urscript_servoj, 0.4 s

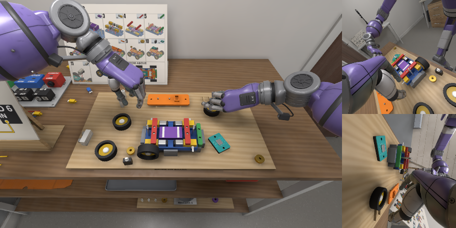R joints 87 61 -72 96 135 -39 -141, 557 -148 878, 72 42 -55, -49 87 2, 47, tips 15 4 124, 15 89 125, 6 44 74, -10 40 66. L joints 112 46 -81 93 116 -75 -62, 490 112 932, 0 0 -100, 26 96 0, 14, tips 16 -26 125, 15 -67 126, 7 -43 74, -10 -40 66. Torso joints 380. Base. Head 0 50. Camera 179 0 1255, 64 0 -77, 0 -100 0
servoj([1.5123, 1.0674, -1.2597, 1.6837, 2.3530, -0.6736, -2.4585]) # right
rq_move(131) # right
set_thumb([0.015, 0.004, 0.124]) # right
set_index([0.015, 0.089, 0.125]) # right
set_middle([0.006, 0.044, 0.074]) # right
set_ring([-0.010, 0.040, 0.066]) # right
servoj([1.9474, 0.7969, -1.4052, 1.6165, 2.0286, -1.3100, -1.0870]) # left
rq_move(219) # left
set_thumb([0.016, -0.026, 0.125]) # left
set_index([0.015, -0.067, 0.126]) # left
set_middle([0.007, -0.043, 0.074]) # left
set_ring([-0.010, -0.040, 0.066]) # left
set_torso([0.380])
set_base([0.000, 0.000, 0.0000])
set_head([0.0011, 0.8736])

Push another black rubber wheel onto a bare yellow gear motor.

servoj([1.4302, 1.0491, -1.2048, 1.6388, 2.3966, -0.6754, -2.6052]) # right
rq_move(130) # right
set_thumb([0.016, 0.004, 0.124]) # right
set_middle([0.006, 0.044, 0.073]) # right
set_ring([-0.010, 0.040, 0.065]) # right
rq_move(220) # left
set_thumb([0.015, -0.026, 0.125]) # left
set_index([0.015, -0.067, 0.125]) # left
set_middle([0.006, -0.043, 0.074]) # left
set_ring([-0.010, -0.041, 0.066]) # left
